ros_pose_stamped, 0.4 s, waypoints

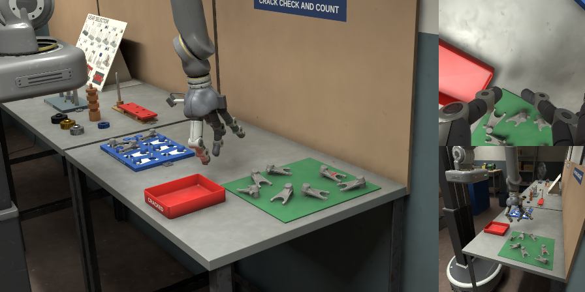R 471 -28 84, 7 -4 -100, 86 52 4, 31, tips 0 -28 176, 30 122 159, 0 26 178, -30 119 162. Base. Camera -252 -1370 652, 46 82 -34, 86 -50 -5
pose: {position: {x: 0.4714, y: -0.0277, z: 0.0841}, orientation: {x: 0.492, y: 0.870, z: -0.001, w: 0.043}}
gripper: {position: 0.0305}
thumb: {thumb_x: 0.0000, thumb_y: -0.0282, thumb_z: 0.1759}
index: {index_x: 0.0303, index_y: 0.1221, index_z: 0.1593}
middle: {middle_x: 0.0000, middle_y: 0.0256, middle_z: 0.1781}
ring: {ring_x: -0.0303, ring_y: 0.1185, ring_z: 0.1625}
base: {forward: 0.0000, left: 0.0000, turn_left: 0.000}

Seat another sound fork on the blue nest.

pose: {position: {x: 0.4937, y: -0.1181, z: 0.0805}, orientation: {x: 0.607, y: 0.792, z: -0.022, w: 0.058}}
gripper: {position: 0.0302}
thumb: {thumb_x: 0.0000, thumb_y: -0.0279, thumb_z: 0.1759}
index: {index_x: 0.0303, index_y: 0.1250, index_z: 0.1565}
middle: {middle_x: 0.0000, middle_y: 0.0254, middle_z: 0.1780}
ring: {ring_x: -0.0303, ring_y: 0.1244, ring_z: 0.1577}
